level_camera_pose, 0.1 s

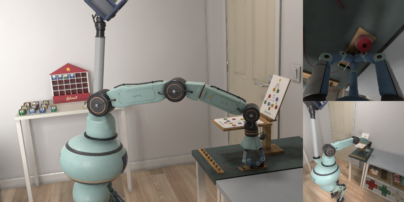R 409 703 1514, 0 100 0, 17 0 -99, 0, tips 0 -8 132, 7 4 133, -6 4 132. Base. Camera 1517, -2 24 97, 100 7 0
R602676628500600500517500401000t500500500i500500500m500500500 B500500500

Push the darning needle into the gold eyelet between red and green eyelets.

R602674628t500505497i492495494m505497495
